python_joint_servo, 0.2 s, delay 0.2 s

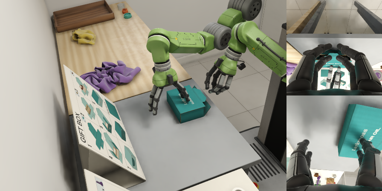R joints -16 7 44 63 139 142 -43, 530 -11 72, -1 23 -97, -99 -14 -3, 126, tips 19 -74 147, 18 75 146, -18 74 147, -18 -74 147. L joints -60 -31 39 111 109 129 93, 329 -26 63, 47 -1 -88, 2 100 0, 11, tips 19 14 147, 18 -14 147, -18 -13 147, -18 13 147. Torso joints 686. Base. Camera 797 732 769, -17 -76 -63, -94 31 -12
right.servo_j([-0.276, 0.122, 0.767, 1.098, 2.420, 2.472, -0.744])
right.gripper.move(0.126)
right.move_thumb(0.019, -0.074, 0.147)
right.move_index(0.018, 0.075, 0.146)
right.move_middle(-0.018, 0.074, 0.147)
right.move_ring(-0.018, -0.074, 0.147)
left.servo_j([-1.040, -0.540, 0.684, 1.941, 1.911, 2.250, 1.625])
left.gripper.move(0.011)
left.move_thumb(0.019, 0.014, 0.147)
left.move_index(0.018, -0.014, 0.147)
left.move_middle(-0.018, -0.013, 0.147)
left.move_ring(-0.018, 0.013, 0.147)
torso.move(0.686)
base.move(0.000, 0.000, 0.000)

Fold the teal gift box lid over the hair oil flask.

right.servo_j([-0.275, 0.107, 0.753, 1.127, 2.444, 2.442, -0.726])
right.move_index(0.018, 0.072, 0.148)
left.servo_j([-0.804, -0.454, 0.917, 1.671, 1.916, 2.583, 1.220])
left.move_index(0.018, -0.013, 0.147)
left.move_middle(-0.018, -0.014, 0.146)
